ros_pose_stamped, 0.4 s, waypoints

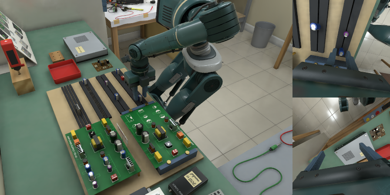R 401 -229 218, 0 0 -100, 0 100 0, 110. L 288 332 47, 1 -1 -100, -93 -36 0, 29. Base. Camera 371 1035 656, -12 -74 -66, -99 15 0
right_pose: {position: {x: 0.4008, y: -0.2288, z: 0.2181}, orientation: {x: 0.000, y: -1.000, z: 0.000, w: 0.000}}
right_gripper: {position: 0.1100}
left_pose: {position: {x: 0.2881, y: 0.3315, z: 0.0473}, orientation: {x: 0.824, y: -0.566, z: 0.006, w: 0.001}}
left_gripper: {position: 0.0291}
base: {forward: 0.0000, left: 0.0000, turn_left: 0.000}

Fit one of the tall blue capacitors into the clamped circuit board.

right_pose: {position: {x: 0.4008, y: -0.2289, z: 0.2181}, orientation: {x: 0.000, y: -1.000, z: 0.000, w: 0.000}}
left_pose: {position: {x: 0.2884, y: 0.3315, z: 0.0427}, orientation: {x: 0.824, y: -0.566, z: 0.007, w: 0.000}}
